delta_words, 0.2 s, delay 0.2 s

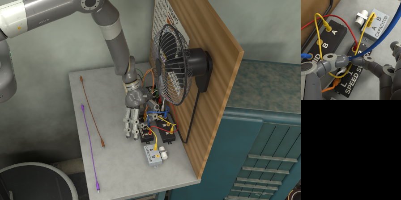R 70 1152 938, 40 80 -45, -74 0 -68, 3, tips 0 -16 157, 30 94 177, 0 10 161, -30 94 176. Base. Camera 1211, 5 73 68, 100 -7 0

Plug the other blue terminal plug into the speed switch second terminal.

R down 11 tipaway 3 tipleft 2 close 3t500514491i500500500m500476483r500500501 B500500500
